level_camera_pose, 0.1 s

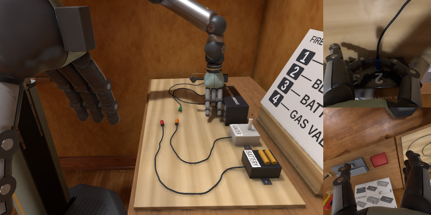R -110 136 187, 0 100 0, 27 0 96, 126, tips 0 -75 145, 23 74 147, 0 74 147, -23 74 147. L 203 419 831, 4 100 -1, 18 0 98, 8, tips 0 16 128, 23 -89 140, 0 -10 130, -23 -79 145. Base. Camera 452, -2 46 89, 100 3 0
R472534297500600500527500596126t500500500i500500500m500500500r500500500 L551605458504600499518500598008t500500500i500500500m500500500r500500500 B500500500

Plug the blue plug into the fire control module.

L551604458504600500519500598009m500499501
